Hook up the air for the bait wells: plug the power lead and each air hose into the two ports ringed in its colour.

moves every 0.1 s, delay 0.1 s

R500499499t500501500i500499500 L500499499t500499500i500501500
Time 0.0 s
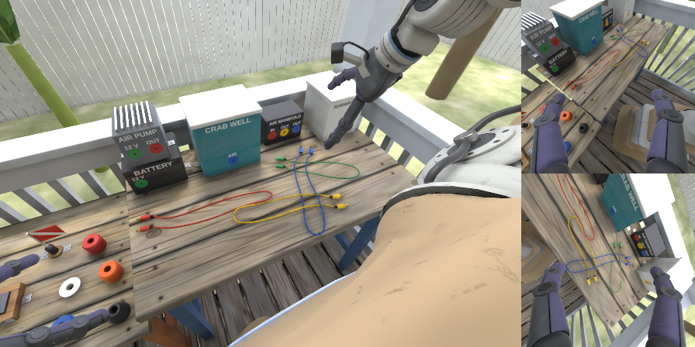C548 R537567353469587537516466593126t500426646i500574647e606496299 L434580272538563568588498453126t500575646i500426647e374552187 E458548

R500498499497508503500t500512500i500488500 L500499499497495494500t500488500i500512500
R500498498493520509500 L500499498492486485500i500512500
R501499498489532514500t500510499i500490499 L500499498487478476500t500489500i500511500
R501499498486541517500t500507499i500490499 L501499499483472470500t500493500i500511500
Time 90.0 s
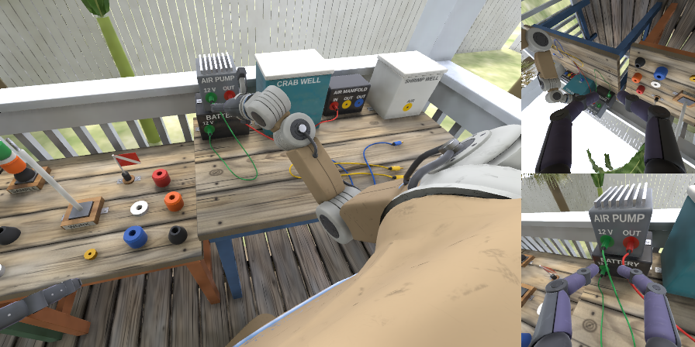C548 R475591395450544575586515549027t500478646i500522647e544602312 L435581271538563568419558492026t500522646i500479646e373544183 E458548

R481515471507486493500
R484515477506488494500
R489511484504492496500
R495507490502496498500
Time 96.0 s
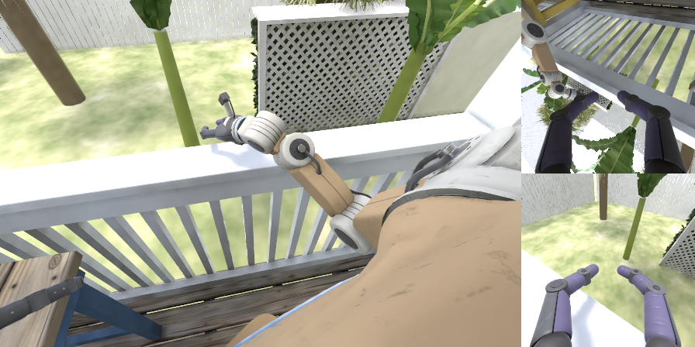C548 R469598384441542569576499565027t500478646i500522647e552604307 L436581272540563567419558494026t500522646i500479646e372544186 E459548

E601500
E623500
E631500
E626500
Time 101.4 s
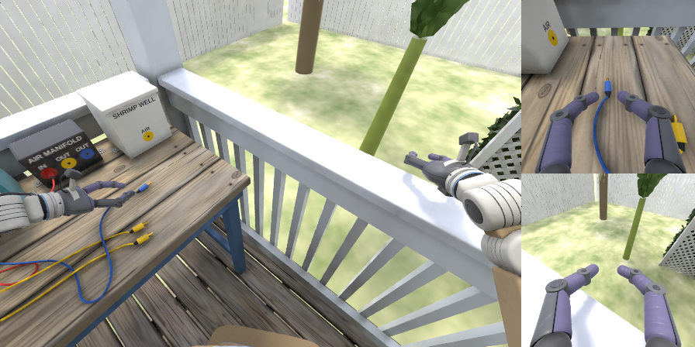C548 R600598350516542589598499482027t500478646i500522647e593604238 L404629349551553568580500440026t500522646i500478646e369577248 E510548

L511513514
L510514513t500495500i500504500
L507511508
L505507503t500495500i500505500
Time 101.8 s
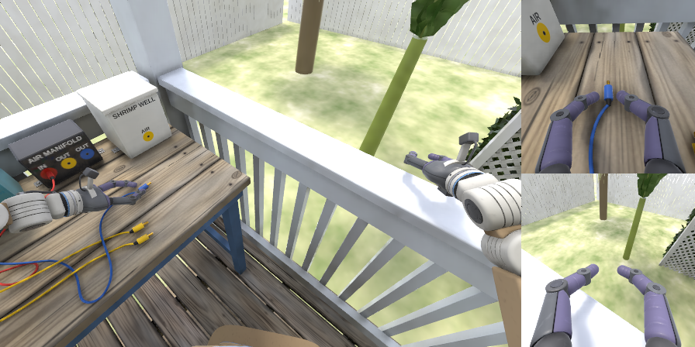C548 R599598350516542589598499482027t500478646i500522647e593604238 L409635355550553568580500440022t500519646i500480646e372581253 E510548

L502503500t500495500i500505500
L501500499t500495500i500505500
Lt500495500i500505500
Lt500494500i500502500
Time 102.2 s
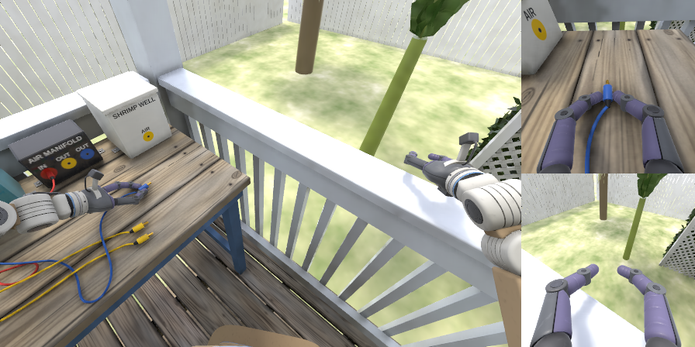C548 R599598350516542589598499482027t500478646i500522647e593604238 L409637356550553568580500440012t500514646i500485647e374583255 E510548

Lt500487494i500518492
Lt500476486i500535479
Lt500468477i500547464
Lt500469479i500546465
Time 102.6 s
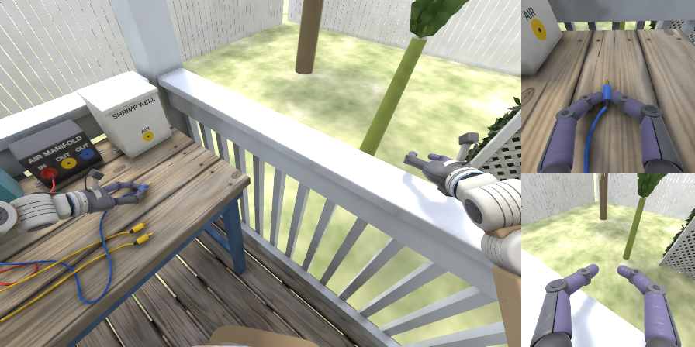C548 R599598350516542589598499482027t500478646i500522647e593604238 L409637356550553568580500441007t500511645i500486646e374583255 E510548

L500498498
L501494499500497500500t500470481
L501487499500493500500t500472483i500544469e498499491
L501480499500488500500t500477487i500538476e498500486
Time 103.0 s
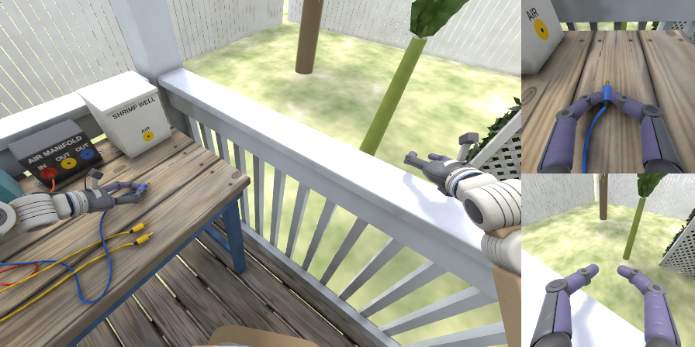C548 R599598350516542589598499482027t500478646i500522647e593604238 L409636356548553570582500443007t500510645i500486646e374583254 E510548

L500476500501484500500t500483492i500531484e501504484
L495480502501482500500t500487494i500525488
L490486504501481500500
L487492506501481500500
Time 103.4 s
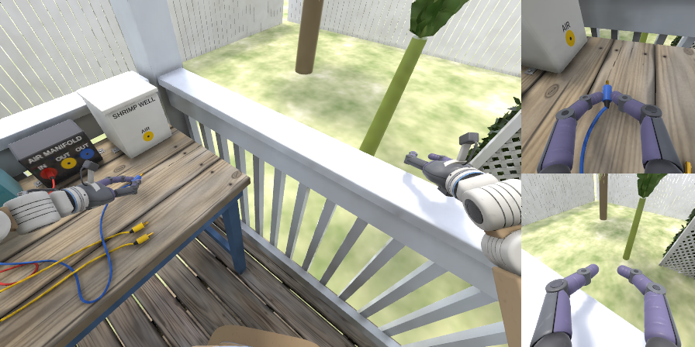C548 R599598350516542589598499482027t500478646i500522647e593604238 L407627357530553579594500465008t500511645i500486646e374584248 E510548

L485496506500481500500t500484492i500527486
L484496507500481500500t500486494i500525488
L484496507500481500500t500484492i500527486
L485496507500482501500t500481490i500532482
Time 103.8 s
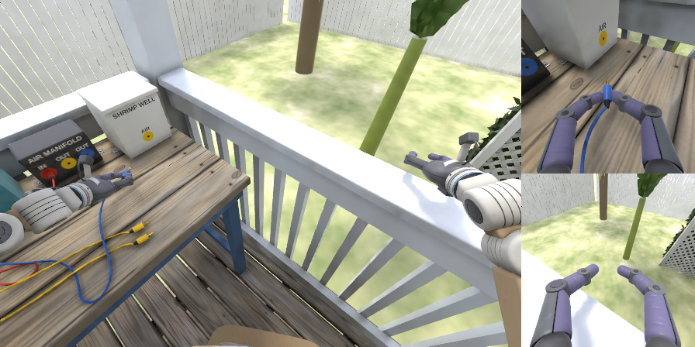C548 R599598350516542589598499482027t500478646i500522647e593604238 L400626361506553585600500493008t500511645i500486646e379590246 E510548

L484496508501481501500t500484492i500527486
L484496508501481500500t500480490i500531482e516512511
L484496507500481500500t500477487i500536478e514509514
L484496508500481501500t500478488i500535479e514508518
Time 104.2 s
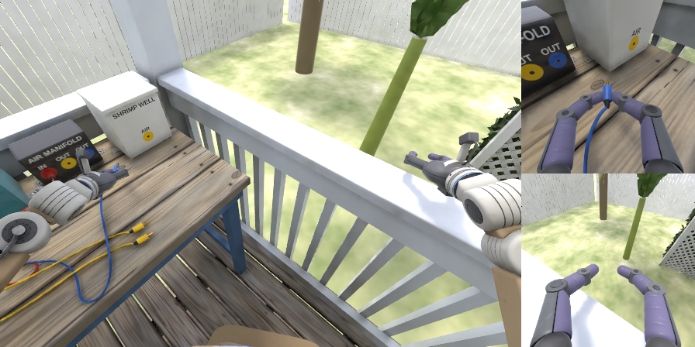C548 R599598350516542589598499482027t500478646i500522647e593604238 L392625364483553583598500520008t500511645i500487646e385596249 E510548

L485496508500481501500t500477488e512505522
L484496508500481500500t500474485i500539474e509501526
L483496508501481500500t500472483i500543470
L483497510501481501500t500469480i500546465
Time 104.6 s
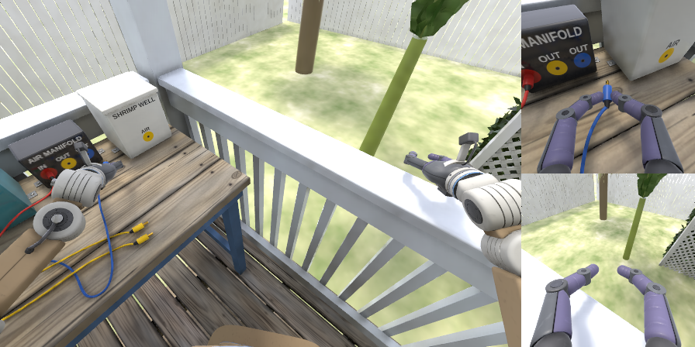C548 R599598350516542589598499482027t500478646i500522647e593604238 L384624368460553575588500547007t500511645i500487646e390598257 E510548

L483499511500481501500
L483501514500481500500
L483502515500482500500t500472483i500542470
L486501512500486501500t500469480i500546465
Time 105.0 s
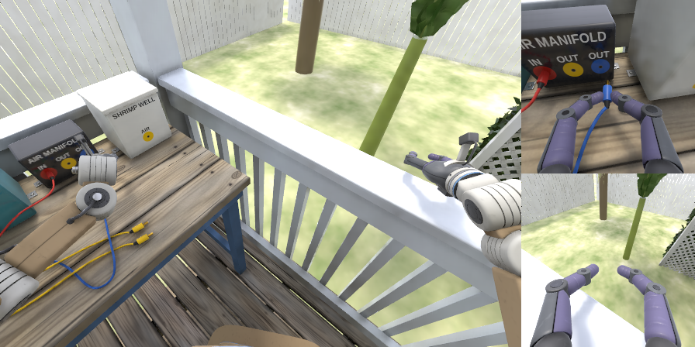C548 R599598350516543589598499482027t500478646i500522647e593604238 L375626374439553559570500572007t500511645i500487646e398594276 E510548

L491499508500491501500
L496498503500496500500t500471482i500544468
Lt500477487i500537476
Lt500482491i500530483
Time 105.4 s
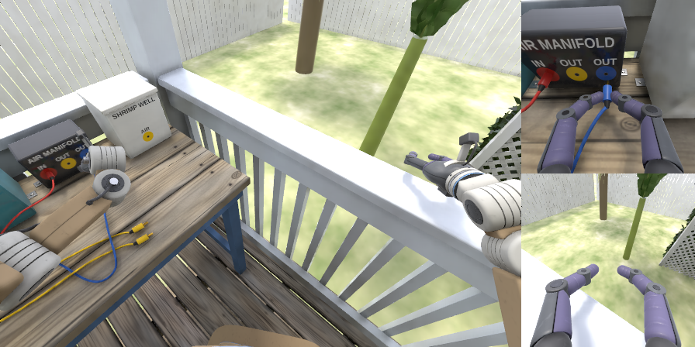C548 R599598350516542589598499482027t500478646i500522647e593604238 L372626376434553553563500578007t500511645i500487646e401593282 E510548

Lt500486494i500524488
L500498499t500484492i500528485
L497499500t500480490i500531482
L495499502501499501500i500532482
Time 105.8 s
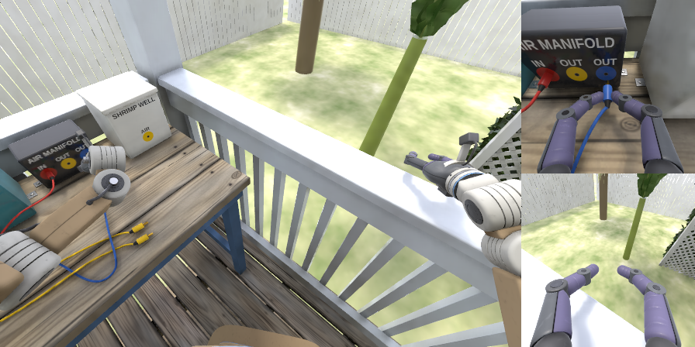C548 R599598350516542589598499482027t500478646i500522647e593604238 L372626376434553554563500577008t500512646i500487646e401593282 E510548

L494498503
L493498504500499500500
L493498505e500496506
L493498505
